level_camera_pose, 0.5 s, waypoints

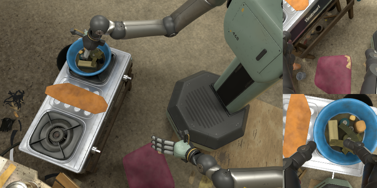R -248 973 598, -42 90 5, 11 0 99, 48, tips 0 -34 145, 23 102 130, 0 32 147, -23 102 130. L 142 1047 194, -52 65 55, 85 38 36, 126, tips 0 76 145, 23 -74 147, 0 -74 147, -23 -74 147. Camera 1703, 2 93 36, 100 -2 0
R438743399458590505511500599048t500500500i500500500m500500500r500500500 L536762298448565555585538536126t500500500i500500500m500500500r500500500

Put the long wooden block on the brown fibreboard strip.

R436773401458590505511500599048i500501499r500501499 L536786298448565555585538536126
